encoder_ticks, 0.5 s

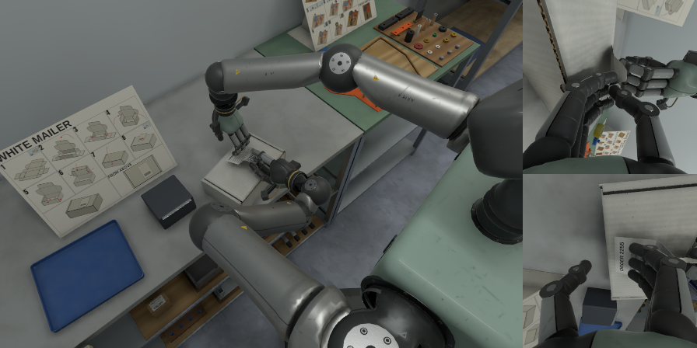R joints 98 -5 -130 40 -66 35 -48, 692 -71 126, 1 0 -100, -99 -14 -1, 55, tips 0 -37 145, 23 36 147, 0 36 146, -23 36 146. L joints 76 1 -132 98 62 -93 -107, 574 -77 124, 93 -4 -35, 36 5 93, 0, tips 0 7 144, 23 1 145, 0 -6 147, -23 2 145. Torso joints 772. Base. Camera 146 351 961, 39 -40 -83, -73 -68 -2
3162,1992,565,2504,1294,2450,1500,55,0,-37,145,23,36,147,0,36,146,-23,36,146,2911,2054,544,3163,2757,990,832,0,0,7,144,23,1,145,0,-6,147,-23,2,145,772,0,0,2048

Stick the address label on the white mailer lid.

3125,1991,562,2493,1321,2425,1510,56,0,-38,145,23,35,147,0,35,146,-23,35,147,2909,2055,547,3162,2756,992,830,0,0,3,143,23,1,145,0,5,142,-23,1,145,772,0,0,2048
